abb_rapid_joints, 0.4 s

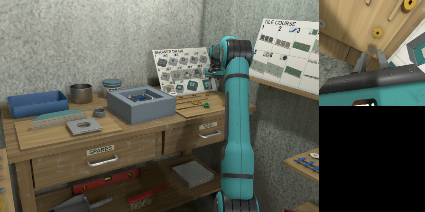R joints 36 27 75 0 77 13, 762 -505 45, 0 0 -100, 75 66 0, 32. Camera -466 682 517, 79 -51 -34, -53 -85 3
MoveAbsJ [35.7,27.4,74.9,-0.2,77.2,12.9], vmax, fine, tool0;
g_MoveTo 32.0;

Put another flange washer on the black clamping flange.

MoveAbsJ [35.6,27.8,76.5,-0.2,75.2,13.0], vmax, fine, tool0;
